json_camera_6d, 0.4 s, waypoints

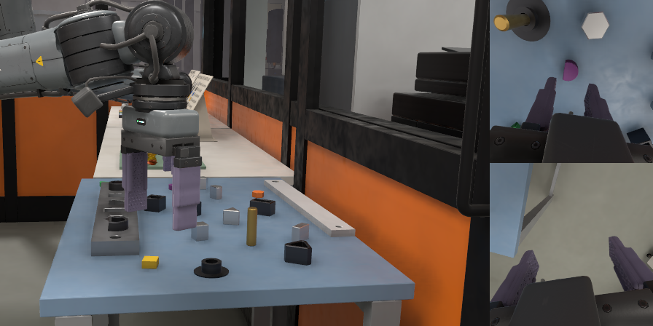R -104 56 725, -3 98 17, 67 15 -73, 94. L -183 13 1523, -4 99 16, 52 16 -84, 39. Base. Camera 333, 3 -99 -17
{"right": {"position": [-0.104, 0.056, 0.725], "rotation": [0.744, -0.091, 0.662, 0.668, 0.148, -0.729], "gripper": 0.094}, "left": {"position": [-0.183, 0.013, 1.523], "rotation": [0.855, -0.053, 0.516, 0.518, 0.159, -0.841], "gripper": 0.039}, "base": [0.000, 0.000, 0.000]}

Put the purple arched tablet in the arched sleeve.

{"right": {"position": [-0.105, 0.056, 0.724], "rotation": [0.746, -0.086, 0.661, 0.665, 0.148, -0.732], "gripper": 0.094}, "left": {"position": [-0.177, 0.017, 1.530], "rotation": [0.854, -0.057, 0.518, 0.520, 0.160, -0.839], "gripper": 0.039}, "base": [0.000, 0.000, 0.000]}
